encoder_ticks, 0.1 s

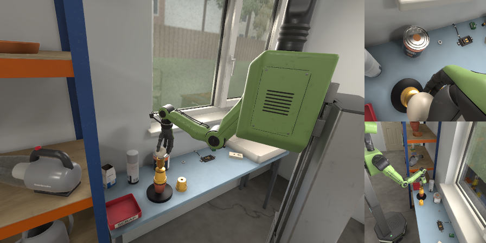R joints 25 4 83 -108 85, 532 -172 295, -4 56 -83, 4 -83 -56, 62, tips 15 8 125, 21 85 126, 4 85 125, -13 86 122. Torso joints 937. Base. Camera 55 555 812, 42 -83 -36, -88 -47 7
2336,2088,2989,815,3018,62,15,8,125,21,85,126,4,85,125,-13,86,122,937,0,0,2048

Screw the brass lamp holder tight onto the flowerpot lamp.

2370,2087,2934,842,2707,62,15,8,125,21,85,126,4,85,125,-13,85,122,937,0,0,2048
